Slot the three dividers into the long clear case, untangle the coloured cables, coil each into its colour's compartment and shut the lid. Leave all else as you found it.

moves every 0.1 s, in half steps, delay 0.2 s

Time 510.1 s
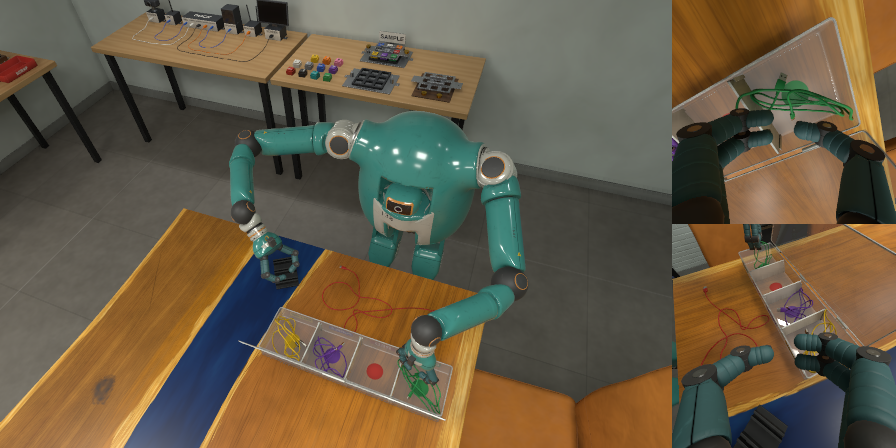C548 R451763433553564444427500431020t500481629i512518630m488518630e416720540 L542789370500600500556500417018t500518629i512483631m488483631e605742409

L492510511500568500500t500497500i500505500m500505500
L493510510500568500500t500496500i500505500m500505500
L494512509500562500500t500496500i500505500m500505500
L496520507500540500500t500496500i500505500m500505500
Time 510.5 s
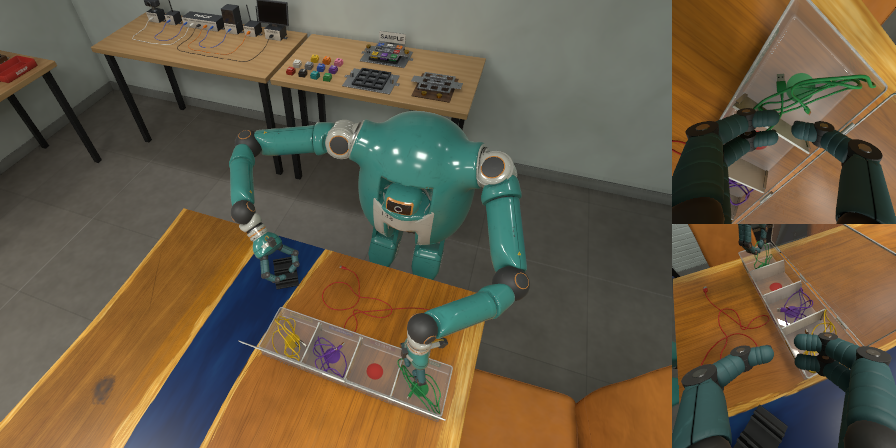C548 R451763433553564444427500431020t500481629i512518630m488518630e416720540 L540792373500600500509500400009t500515630i512489631m488488631e605741409

L496530504500520500500t500496500i500505500m500505500
L499538501t500496500m500504500
L503540497t500495500
L506538494t500500499m500501500
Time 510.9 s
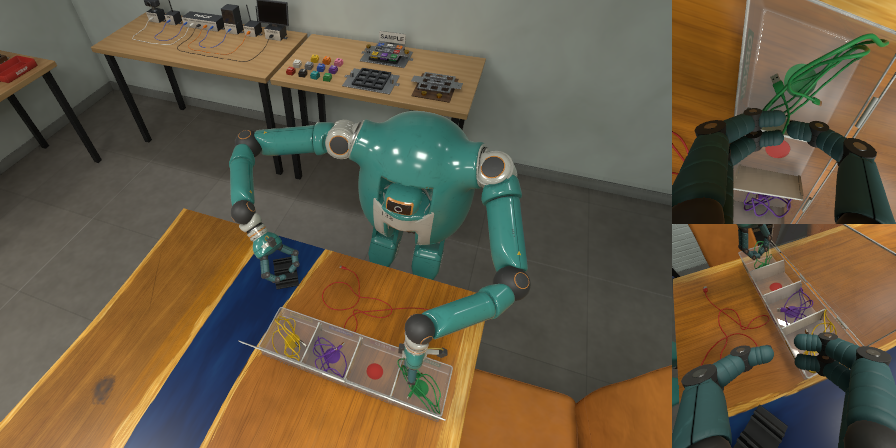C548 R451763433553564444427500431020t500481629i512518630m488518630e416720540 L539797374500600500482500402000t500510630i512495631m488494631e605743409

L507534493t500498498i500502499m500502499
L511526491t500497497i500504498m500504498
L514520488i500504498
L518514487
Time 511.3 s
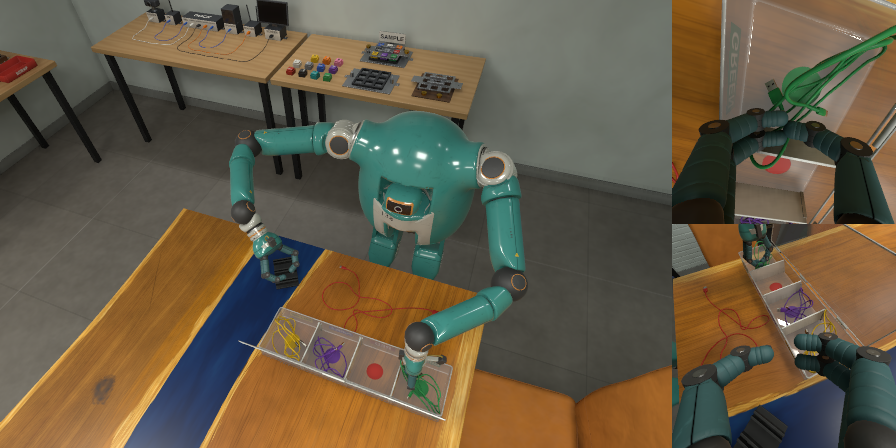C548 R451763433553564444427500431020t500481629i512518630m488518630e416720540 L541805373500600500483500402000t500508629i512496630m488496630e605745410

L520510488t500498499
hold
hold
L500500500
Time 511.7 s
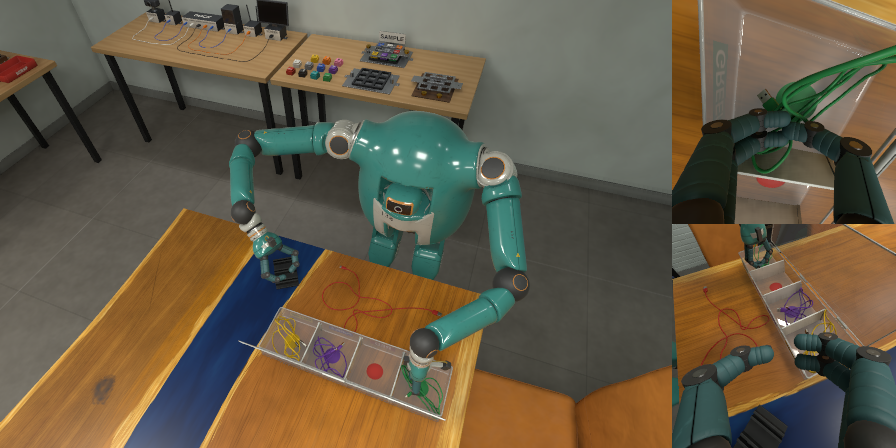C548 R451763433553564444427500431020t500481629i512518630m488518630e416720540 L544808371500600500483500402000t500507628i512498630m488498630e607745411

hold
hold
hold
hold
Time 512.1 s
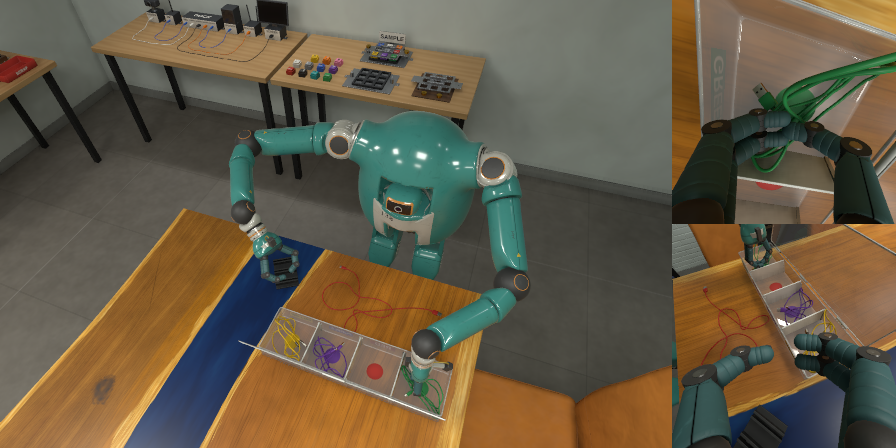C548 R451763433553564444427500431020t500481629i512518630m488518630e416720540 L544808371500600500483500402000t500507628i512498630m488498630e607745411

hold
L497486500
L496470501
L496460501e500490497
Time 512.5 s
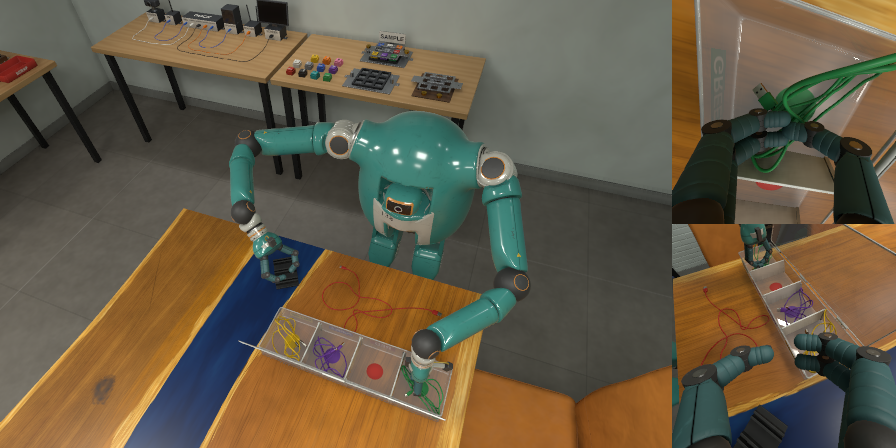C548 R451763433553564444427500431020t500481629i512518630m488518630e416720540 L544807371500600500483500402000t500507628i512498630m488498630e607745410

L497456503
L497450503
L500444500500504500500
L508448500500522500500
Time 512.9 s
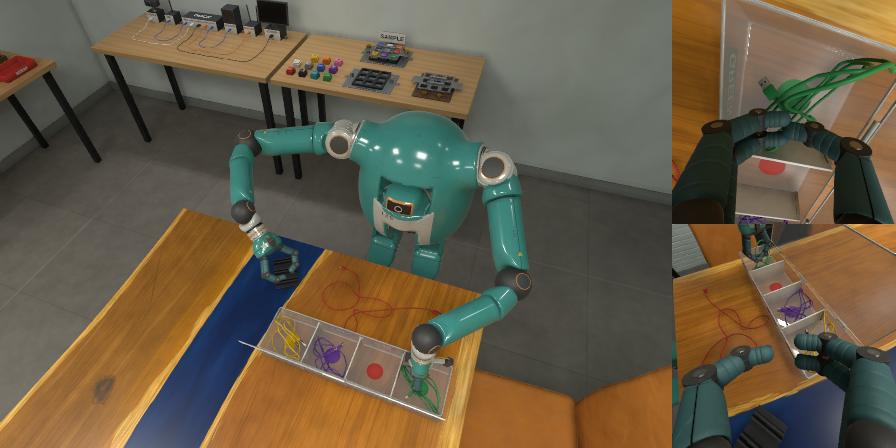C548 R451763433553564444427500431020t500481629i512518630m488518630e416720540 L544798371500600500483500402000t500507628i512498630m488498630e608742409

L517458500500540500500t500499500i500500499m500500499
L517470500500540500500i500499500m500499500
L511482500501530499500m500499500
L506492500501516499500m500501500
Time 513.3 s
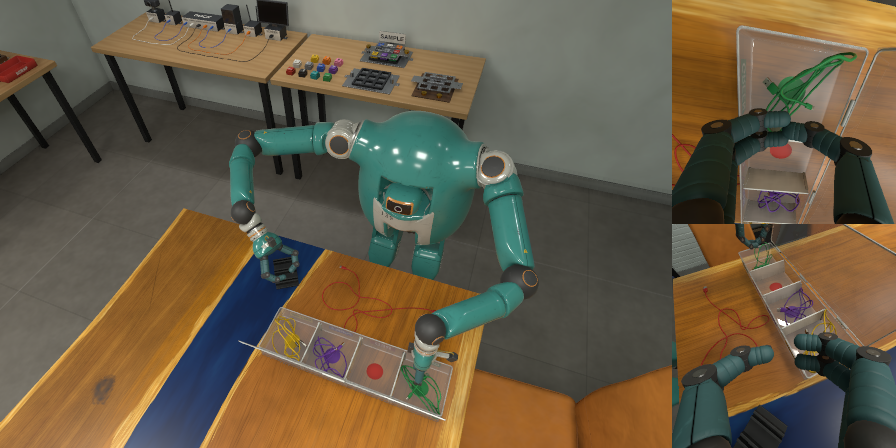C548 R451763433553564444427500431020t500481629i512518630m488518630e416720540 L546788371500600499464499407000t500507628i512498630m488497630e611737407

Li500501500m500501500
hold
hold
L514502483500506500500
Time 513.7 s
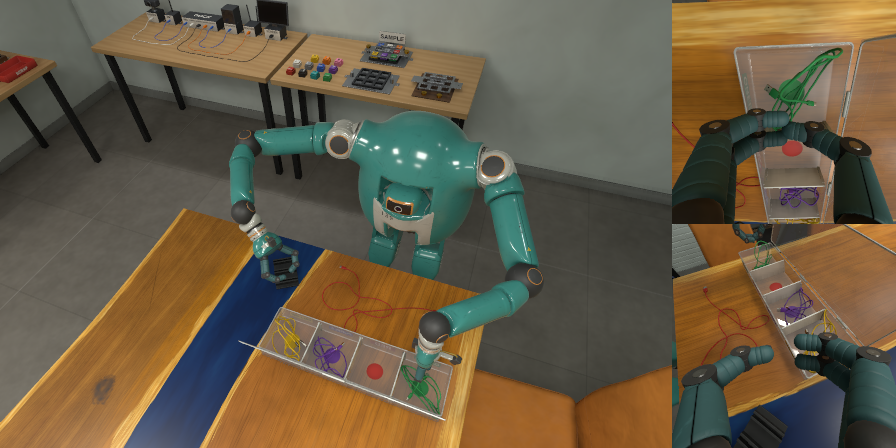C548 R451763433553564444427500431020t500481629i512518630m488518630e416720540 L547786371500600500454500411000t500507629i512497630m488497630e612736407

L526506464500514500500
L533508457500516500500
L533510457499516501500
L529518461499516501500
